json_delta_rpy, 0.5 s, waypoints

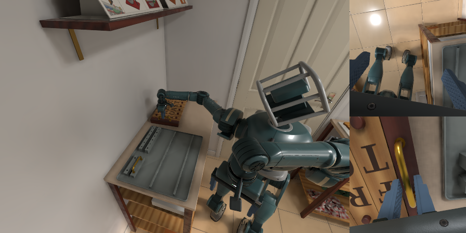R 40 -744 77, -3 0 -100, 90 43 -3, 20. L 480 -34 359, 0 0 -100, 0 -100 0, 110. Base. Camera 766 -12 854, -61 -51 -60, -64 77 -1

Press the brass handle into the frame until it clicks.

{"right": {"position": {"x": -2.7, "y": 5.7, "z": 21.1}, "rotation": {"roll": 0.4, "pitch": -1.7, "yaw": 0.0}, "grip": 0.12}, "left": {"position": {"x": 0.0, "y": -0.3, "z": -0.1}}}
